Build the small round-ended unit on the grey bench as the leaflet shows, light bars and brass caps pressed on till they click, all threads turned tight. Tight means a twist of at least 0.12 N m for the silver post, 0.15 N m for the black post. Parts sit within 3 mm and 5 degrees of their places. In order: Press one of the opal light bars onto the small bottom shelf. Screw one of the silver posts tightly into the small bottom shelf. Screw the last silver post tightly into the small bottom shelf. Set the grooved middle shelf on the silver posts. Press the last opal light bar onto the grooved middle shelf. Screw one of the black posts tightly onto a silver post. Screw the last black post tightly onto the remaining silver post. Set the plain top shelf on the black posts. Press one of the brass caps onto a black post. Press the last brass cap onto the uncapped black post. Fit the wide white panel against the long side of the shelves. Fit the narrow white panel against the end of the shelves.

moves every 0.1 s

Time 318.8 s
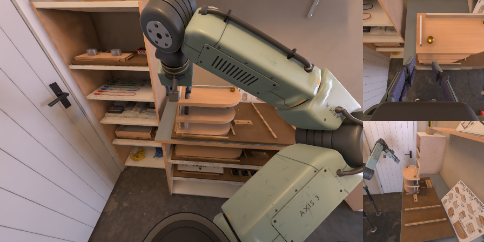C540 R500554348504582557600500493040e574545289 E505540

hold
hold
hold
hold
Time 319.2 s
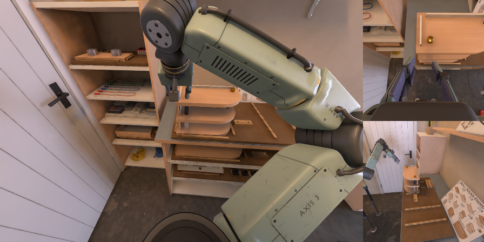C540 R500554348504582557600500493040e574545289 E505540

hold
hold
hold
hold
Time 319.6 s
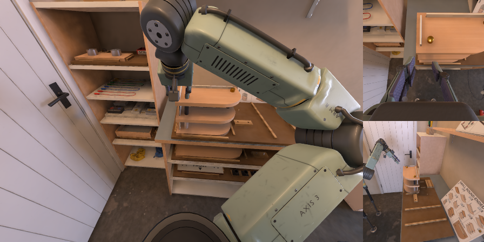C540 R500554348504582557600500493040e574545289 E505540

done
